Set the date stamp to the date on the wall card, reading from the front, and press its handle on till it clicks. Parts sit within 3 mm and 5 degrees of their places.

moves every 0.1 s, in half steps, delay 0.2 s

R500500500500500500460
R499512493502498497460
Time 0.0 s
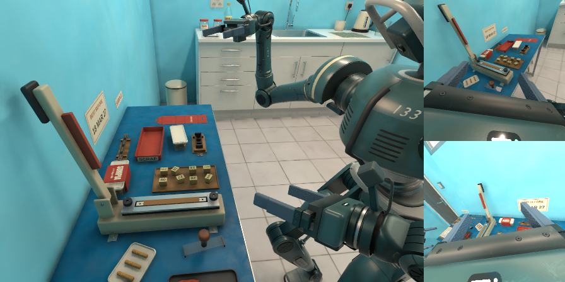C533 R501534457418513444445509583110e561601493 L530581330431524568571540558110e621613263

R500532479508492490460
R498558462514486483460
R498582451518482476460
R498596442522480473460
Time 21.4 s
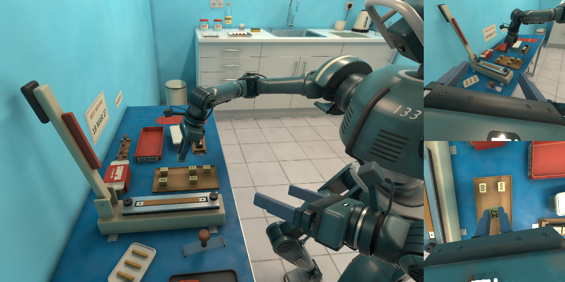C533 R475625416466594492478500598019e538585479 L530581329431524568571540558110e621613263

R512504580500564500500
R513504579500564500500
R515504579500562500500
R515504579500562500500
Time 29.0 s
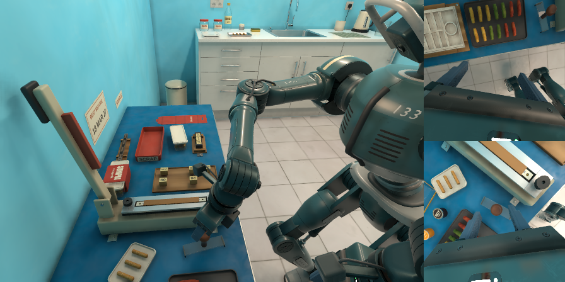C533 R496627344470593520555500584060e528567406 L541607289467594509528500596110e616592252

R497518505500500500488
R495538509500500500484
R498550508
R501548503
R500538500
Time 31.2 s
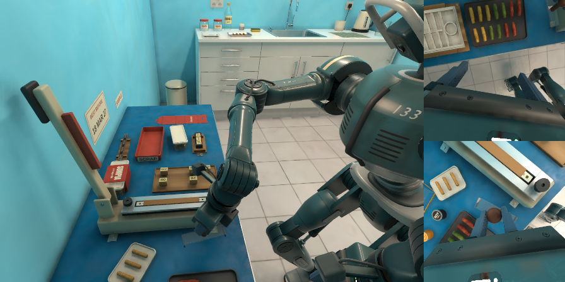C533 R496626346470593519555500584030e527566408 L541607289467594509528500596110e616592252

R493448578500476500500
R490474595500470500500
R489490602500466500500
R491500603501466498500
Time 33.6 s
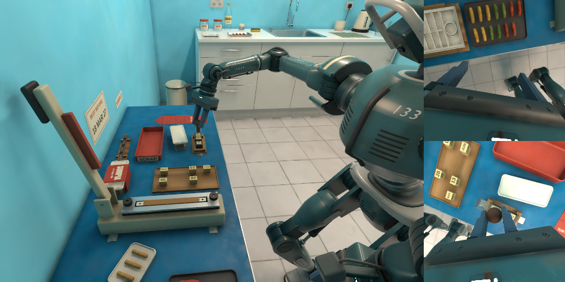C533 R487623463474593475431500573030e569567507 L541607289467594509528500596110e616593252

hold
hold
hold
R501512498
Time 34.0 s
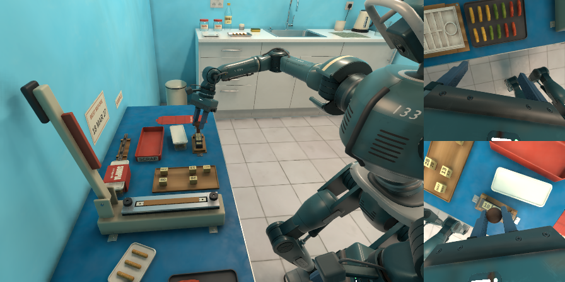C533 R487627467475593474428500570030e570567507 L541607289467594509528500596110e616592252

R502524497
R502528497
R503524499
R502520501
R500516500
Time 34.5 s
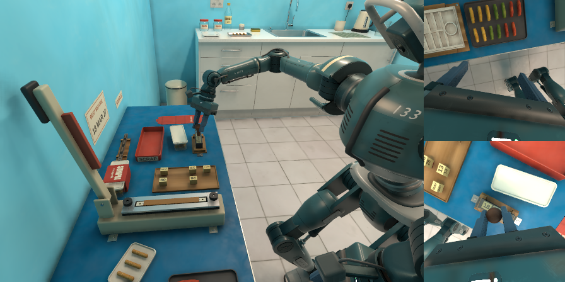C533 R487631466475593474428500570030e569568507 L541607289467594509528500596110e616593252

hold
hold
R500514500
R500520500
R500524500501498498500
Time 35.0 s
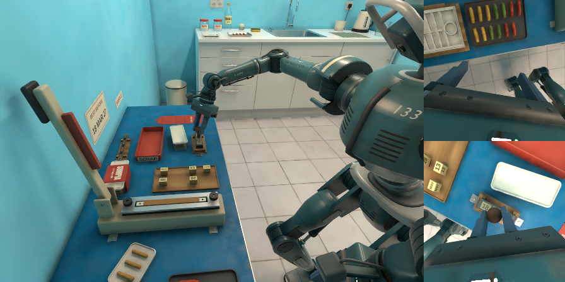C533 R487633466475593474428500570030e569568507 L541607289467594510528500596110e616592252

R500526500
hold
hold
R502516501
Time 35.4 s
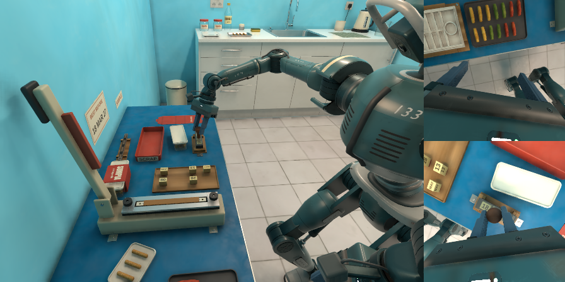C533 R487633466474593473428500570030e569568507 L542607289467594510528500596110e616592252

R502504501
R503496499 L497500501
R501488498
R501486498
hold
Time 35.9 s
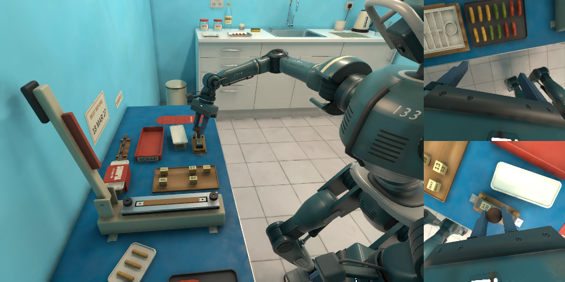C533 R487633466475593474428500569030e569568507 L541607289467594509528500596110e616593252

R500498500500500500500
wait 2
R502504501
R502510501500500500522
R500510500
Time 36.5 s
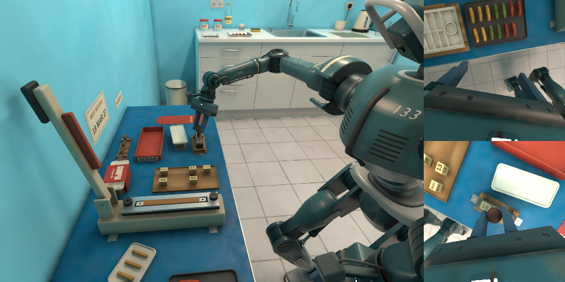C533 R487632466475593474428500569030e569568507 L541607289467594509528500596110e616593252

R500504500
hold
hold
hold
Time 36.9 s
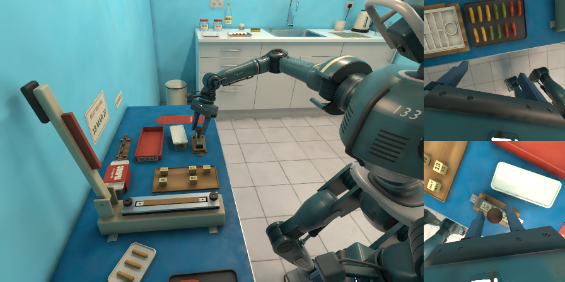C533 R487633466475593474428500569050e569568507 L541607289467594509528500596110e616593252

R500498500
R500482500
R500460500
R503434499
R509416500
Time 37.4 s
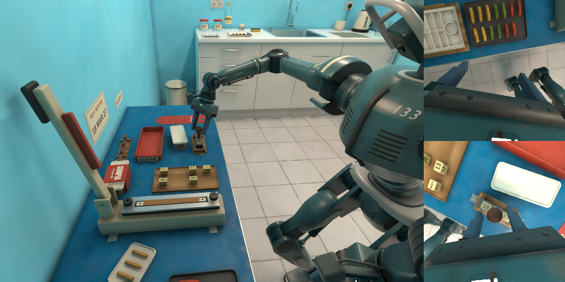C533 R487632466475593474428500569052e569568507 L541607289467594509528500596110e616593252

R528412507
R546418512
R560430515
R565442515
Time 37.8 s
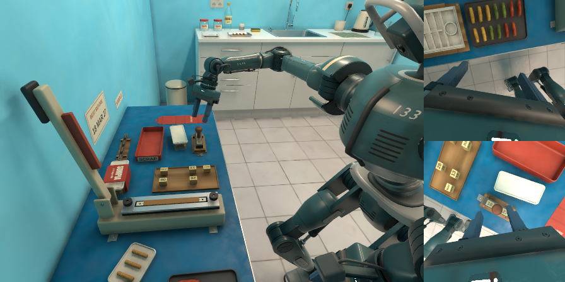C533 R490616467475593474428500569052e573566508 L541607289467594509528500596110e616593252

R552462513
R533476507e525508505 Le500498500
R514490503
hold
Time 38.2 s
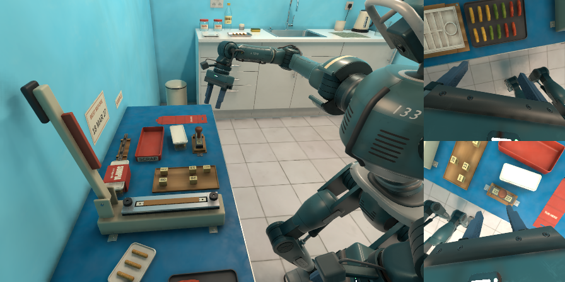C533 R502603470475593474428499569052e584566511 L541607289467594509528500596110e616593252

hold
hold
hold
hold
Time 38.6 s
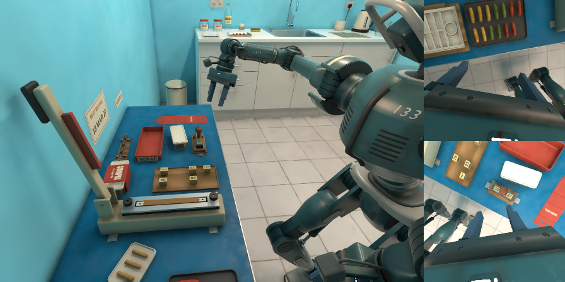C533 R504602471475593474428500569052e585567512 L541607289467594509528500596110e616592252

R500502500
hold
hold
hold
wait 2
